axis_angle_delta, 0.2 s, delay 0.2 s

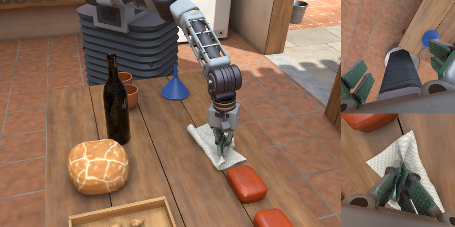R 723 -545 30, 10 0 -99, -99 -13 -10, 3. L 501 -89 378, 0 0 -100, 0 -100 0, 112. Camera 962 -1334 703, -39 73 -56, 88 48 1

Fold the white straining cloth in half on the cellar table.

right position: -2.5 -0.3 -1.2; rotation: -0.14 0.99 0.00 4.2; gripper: 0.9
left position: 0.0 0.0 0.0; rotation: -0.73 -0.68 0.04 0.1
